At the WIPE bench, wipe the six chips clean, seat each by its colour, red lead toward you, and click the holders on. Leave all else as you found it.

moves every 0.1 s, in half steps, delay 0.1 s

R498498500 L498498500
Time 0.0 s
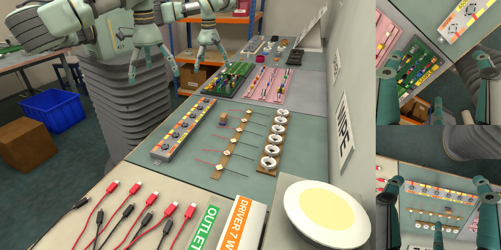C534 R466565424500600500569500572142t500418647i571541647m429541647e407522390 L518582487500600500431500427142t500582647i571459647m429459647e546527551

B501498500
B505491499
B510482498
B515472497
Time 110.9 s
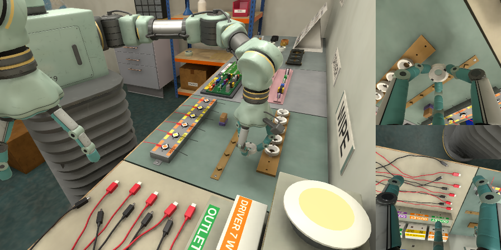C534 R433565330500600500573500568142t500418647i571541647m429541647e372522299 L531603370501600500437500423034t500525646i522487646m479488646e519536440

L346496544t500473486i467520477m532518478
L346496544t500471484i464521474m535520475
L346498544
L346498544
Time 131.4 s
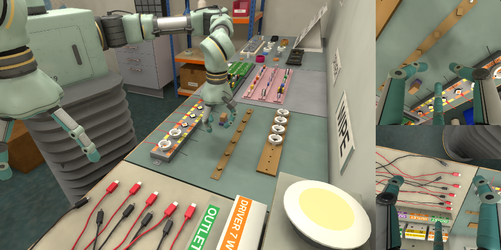C534 R433565330500600500573500568142t500418647i571541647m429541647e372522299 L521601396499600501436500423050t500533646i528484646m472483647e521535466

L644496485
L644498485
L642500485
L630510488
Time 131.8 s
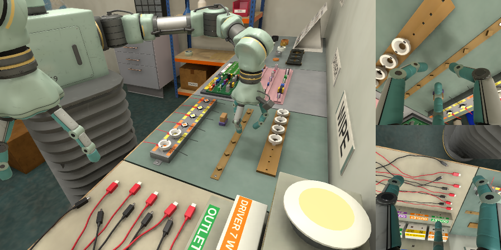C534 R433565330500600500573500568142t500418647i571541647m429541647e372522299 L544601394499600500436500423050t500533646i528484646m472483647e521535459

L612524490
L585536494
L554540496
L528534498
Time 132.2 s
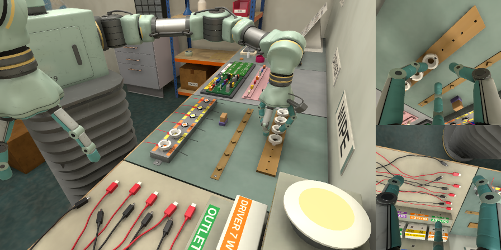C534 R433565330500600500573500568142t500418647i571541647m429541647e372522299 L561605392499600500436500423050t500533646i528484646m472483647e520538448

hold
hold
hold
hold
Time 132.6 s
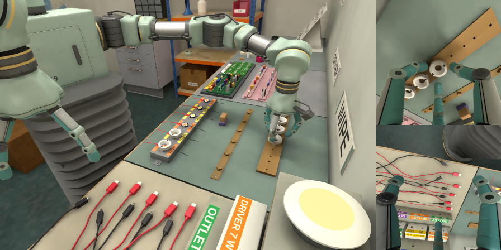C534 R433565330500600500573500568142t500418647i571541647m429541647e372522299 L564609392500600500436500423050t500533646i528484646m472483647e520540446

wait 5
L494496501
hold
hold
hold
L496504501
L494514501
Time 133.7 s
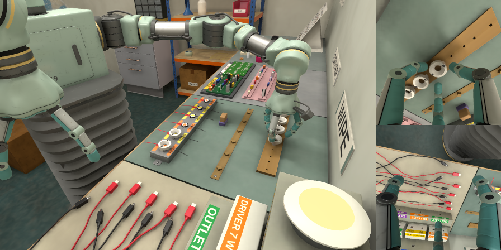C534 R433565330500600500573500568142t500418647i571541647m429541647e372522299 L564609391500600500436500423050t500533646i528484646m472483647e520540447

L494522501
L494524501
L496518501
hold
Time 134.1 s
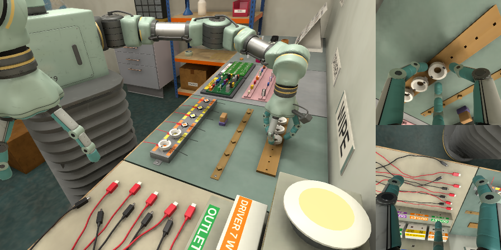C534 R433565330500600500573500568142t500418647i571541647m429541647e372522299 L564613392500600500436500423050t500533646i528484646m472483647e520542446

hold
hold
hold
Lt500496500i497502500m504502500
Li496502500m504503500
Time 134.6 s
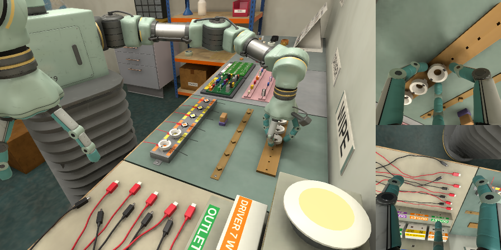C534 R433565330500600500573500568142t500418647i571541647m429541647e372522299 L564614391500600500436500423049t500533646i528484646m472483647e520542446

Lt500496500i496502500m504503500
Lt500496500i496502500m505503500
Lt500496500i496502500m505503500
Lt500496500i496502500m505503500
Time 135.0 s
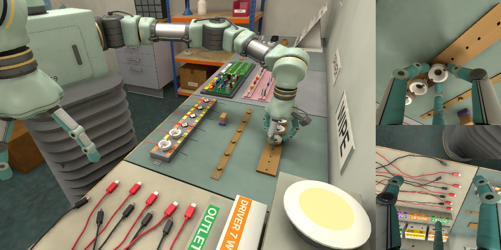C534 R433565330500600500573500568142t500418647i571541647m429541647e372522299 L564614392500600500436500423038t500527647i524486647m477487647e520542446

Lt500499500i499501500m502501499
Lt500489495i485509493m516509492
Lt500478489i472516483m529517482
Lt500470484i463521474m537521473
L496494501
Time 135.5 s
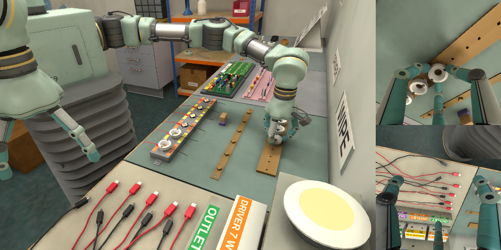C534 R433565330500600500573500568142t500418647i571541647m429541647e372522299 L564614392500600500436500423034t500525646i523487646m479488646e520542446

L496482501t500472485
L496466501
L494446501
L489434505
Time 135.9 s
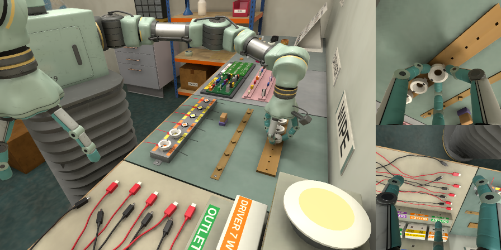C534 R433565330500600500573500568142t500418647i571541647m429541647e372522299 L564612391500600500436500423034t500524645i522487646m479488646e520541446

L470440511
L447456518
L412474529
L388486539
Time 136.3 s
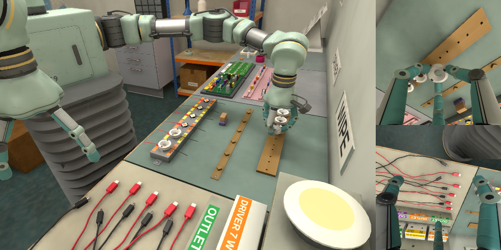C534 R433565330500600500573500568142t500418647i571541647m429541647e372522299 L559603393500600500436500423034t500524645i522487646m479488646e521536454

L367492546
L355496548
L349496549
L347496550
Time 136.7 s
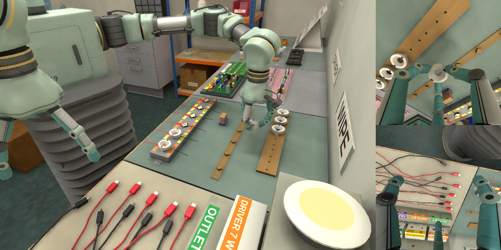C534 R433565330500600500573500568142t500418647i571541647m429541647e372522299 L540603400501600500436500423034t500524645i522487646m479488646e521535469

L348496552
L349498551
L349498551
L351498549
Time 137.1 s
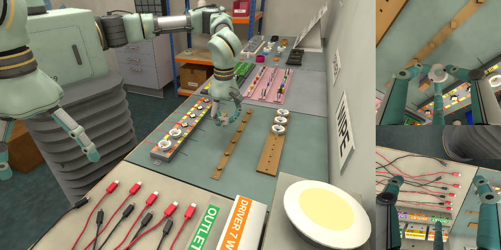C534 R433565330500600500573500568142t500418647i571541647m429541647e372522299 L519602406501600500436500423034t500524645i522487646m479488646e520536477

L359500547
L372506542
L401512534
L431516523
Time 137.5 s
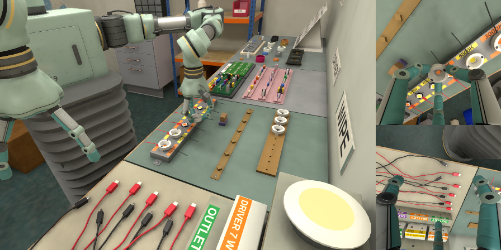C534 R433565330500600500573500568142t500418647i571541647m429541647e372522299 L498603414501600500436500423033t500524645i522487646m479488646e519538480

L460512513
hold
L490502502
hold
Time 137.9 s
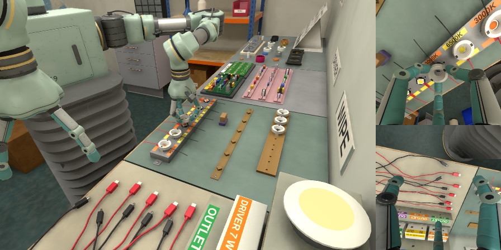C534 R433565330500600500573500568142t500418647i571541647m429541647e372522299 L489605417500600500436500423033t500524645i522487646m479488646e519540479

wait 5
L500498500
hold
hold
hold
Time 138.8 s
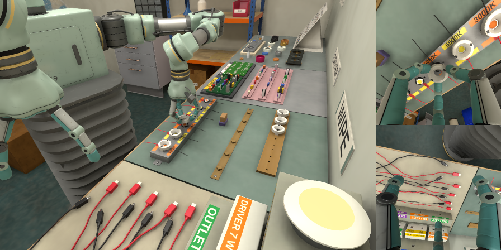C534 R433565330500600500573500568142t500418647i571541647m429541647e372522299 L489606417500600500436500423033t500524645i522487646m479488646e519540479

L498502500500502500500
L500506500
L500510500500504500500
L500512502
L498514502
